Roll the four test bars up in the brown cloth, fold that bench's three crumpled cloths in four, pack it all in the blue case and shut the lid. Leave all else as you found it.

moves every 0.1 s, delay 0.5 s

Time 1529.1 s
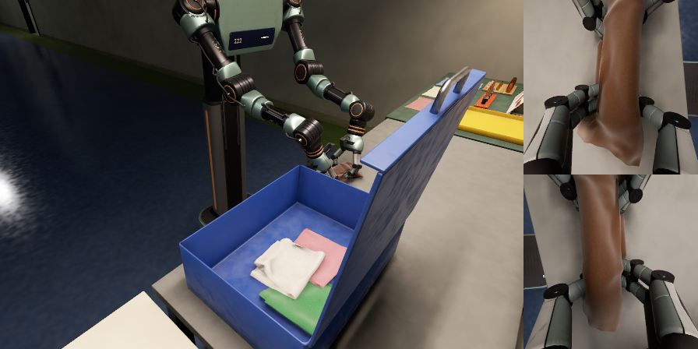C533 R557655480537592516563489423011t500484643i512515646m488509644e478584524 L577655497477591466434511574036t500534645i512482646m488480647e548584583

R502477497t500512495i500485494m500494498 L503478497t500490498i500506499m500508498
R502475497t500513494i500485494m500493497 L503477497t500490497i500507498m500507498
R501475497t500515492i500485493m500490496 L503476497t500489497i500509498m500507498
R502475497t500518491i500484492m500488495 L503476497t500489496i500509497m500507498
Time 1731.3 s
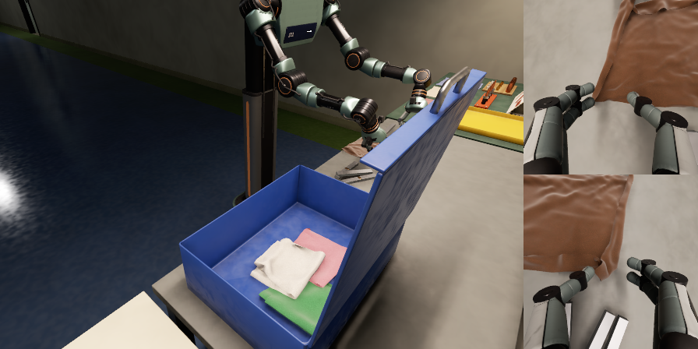C533 R616645521548583527573479435046t500468645i512531647m488531646e527589559 L661641563478583449427521565046t500532646i512469646m488469647e611585645

R487492521502500506500 L475496518506499502500
R487492521501500506500 L475496518506500502500
R490494516501500505500 L481497513504500501500
R495496508 L491498506502500501500
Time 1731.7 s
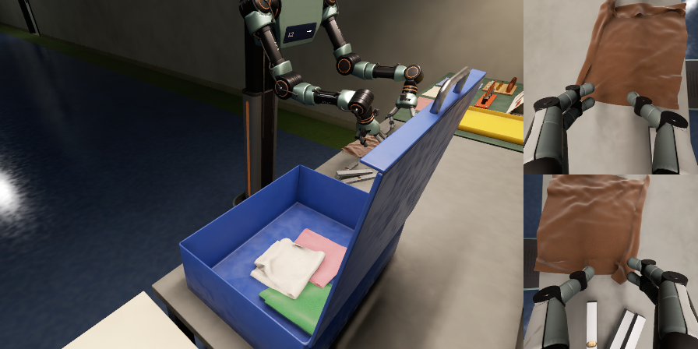C533 R610641530541587528574486434046t500468645i512531647m488531646e525593566 L651639571476587456426514566046t500532646i512469646m488469647e603592650

hold
L500499500
hold
hold
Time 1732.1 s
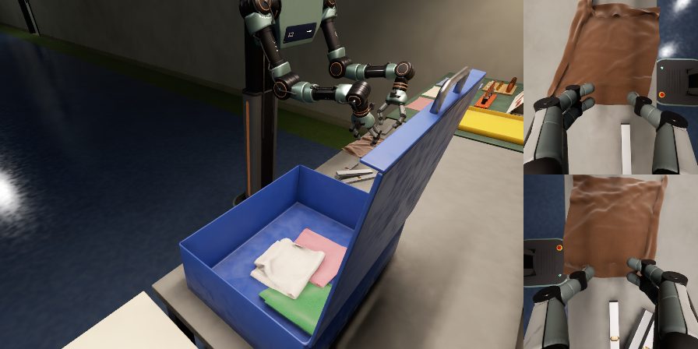C533 R605638539534589529574493433046t500468645i512531647m488531646e524595573 L641638578475589463426506567046t500532646i512469646m488469647e596596653

hold
hold
R500500500 L500500500
hold
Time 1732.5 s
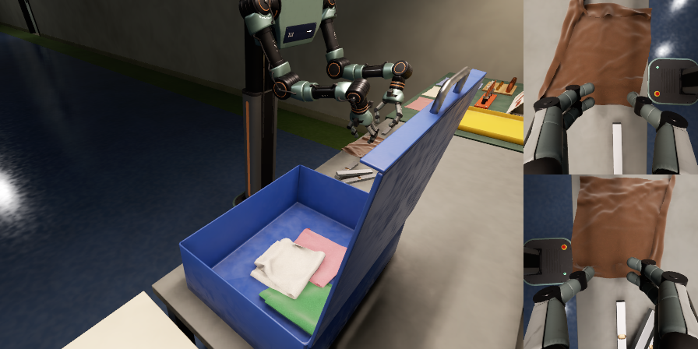C533 R604638539533590530574495433046t500468645i512531647m488531646e524595573 L640638579474590464426505567046t500532646i512469646m488469647e596596653

hold
hold
R499501501 L499500500
R501508505501500497500 L500508500499500499500
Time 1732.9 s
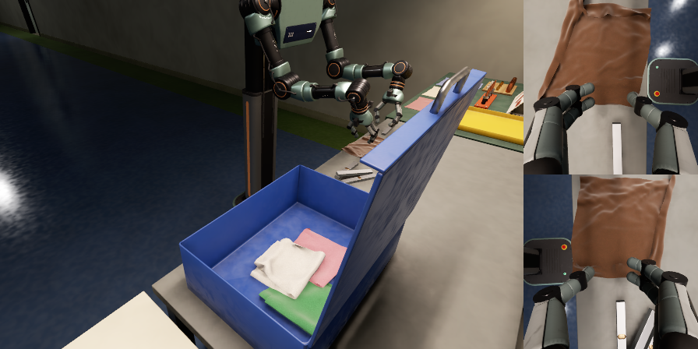C533 R604638540533590530574495433046t500468645i512531647m488531646e524595573 L639638579474590464426505567046t500532646i512469646m488469647e596596653

R504517508502500495500 L500517499497500499500
R506521509503500494500 L499521499496500500500
R507520509503499494500 L500521499496500500500
R506520509503499494500 L500520499497500500500
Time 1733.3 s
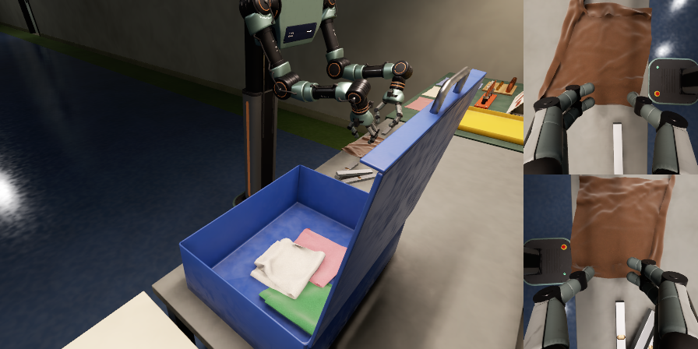C533 R605638539533590530574495433046t500468645i512531647m488531646e525595573 L640638579474590464426505567046t500532646i512469646m488469647e596596653

R505519508503500494500 L500518499497500500500
R502515506 L499514499
R500509503 L499510500
R499507501 L499508500
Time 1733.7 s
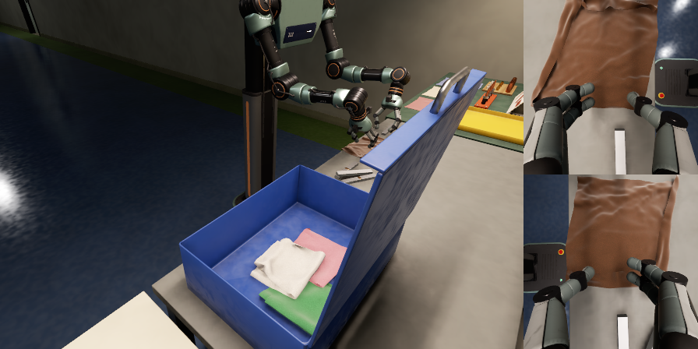C533 R607646543539586533574492434046t500468645i512531647m488531646e523596574 L640647578474588460426508566046t500532646i512469646m488469647e595596654

R499506500 L499507501
R499505500 L498505502
R499503501 L497504503
R498502502 L496501505
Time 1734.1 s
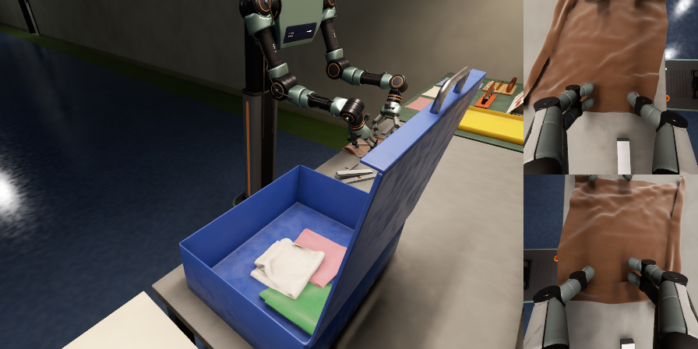C533 R609653545543583536574490433046t500468645i512531647m488531646e522596574 L640653577474587458426510566046t500532646i512469646m488469647e596596655

R497500502 L495499506
R496499502 L494499507
R496499502 L494499506
R497499502 L494499506
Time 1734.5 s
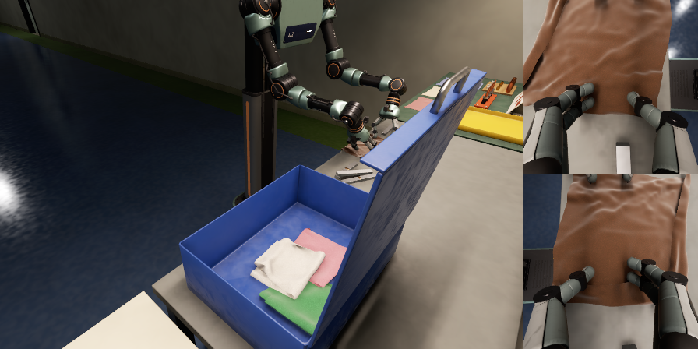C533 R609656545544583536574490433046t500468645i512531647m488531646e522596574 L640656578474587458426510566046t500532646i512469646m488469647e595597655

R497499502 L494499507
R497499502 L494499507
R497499502 L494499507
R497499502 L494499506
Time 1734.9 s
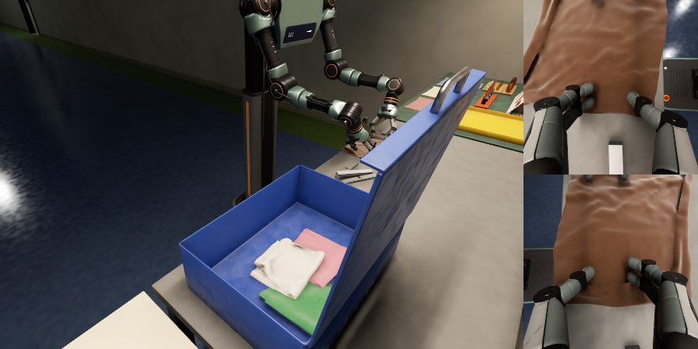C533 R608656546544583536574490433045t500468645i512531647m488531646e521597574 L638656580474587458426510566045t500532645i512469646m488469647e593598658

R497499502 L494499506
R497499501 L494499506
R497498501 L495498506
R498495501 L497496504
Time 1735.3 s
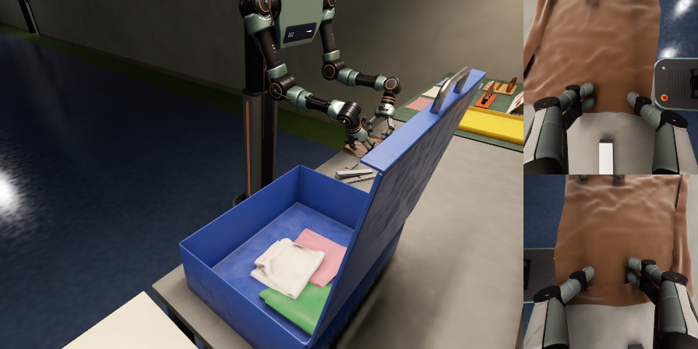C533 R607656546544583536574490433045t500468645i512531647m488531646e520597575 L636656583474587458426510566045t500532645i512469646m488469647e591599660

R498492501 L498493502
R499491501 L499490501
R499490501 L499490501
R499490501 L499490500
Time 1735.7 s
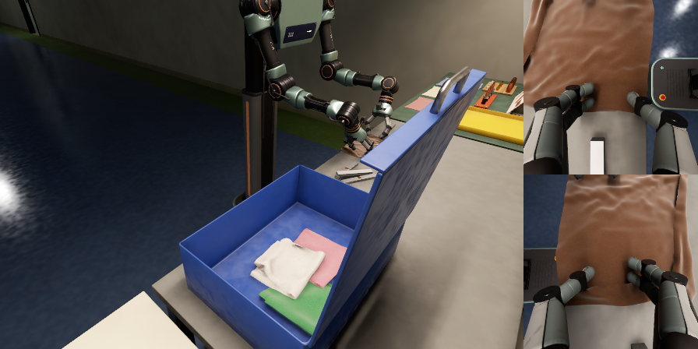C533 R606656547544583536574490433045t500468645i512531647m488531646e519598576 L633656585474587458426510566045t500532646i512469646m488469647e589600662

R500490500 L499491500
L499493500
hold
R499499501
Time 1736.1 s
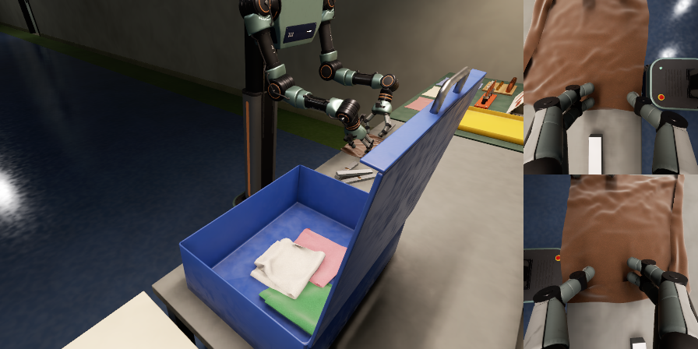C533 R606653547544583536574490433045t500468645i512531647m488531646e519598577 L633653586474587458426510566045t500532646i512469646m488469647e588600663

hold
hold
hold
L503502496
